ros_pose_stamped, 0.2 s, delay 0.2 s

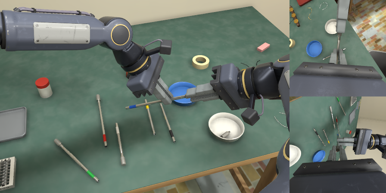R 629 -143 171, 0 85 -53, -27 51 81, 11. L 628 -76 138, 17 -52 -84, -99 -9 -14, 7. Camera 131 -233 655, 65 29 -70, 38 -92 -2
right_pose: {position: {x: 0.6288, y: -0.1425, z: 0.1708}, orientation: {x: -0.120, y: 0.868, z: 0.478, w: 0.064}}
right_gripper: {position: 0.0107}
left_pose: {position: {x: 0.6275, y: -0.0758, z: 0.1381}, orientation: {x: 0.696, y: -0.660, z: 0.250, w: 0.134}}
left_gripper: {position: 0.0066}

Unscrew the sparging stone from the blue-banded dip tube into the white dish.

right_pose: {position: {x: 0.6297, y: -0.1440, z: 0.1714}, orientation: {x: -0.522, y: 0.701, z: 0.388, w: 0.292}}
right_gripper: {position: 0.0000}
left_pose: {position: {x: 0.6275, y: -0.0751, z: 0.1375}, orientation: {x: 0.696, y: -0.660, z: 0.249, w: 0.133}}
left_gripper: {position: 0.0000}
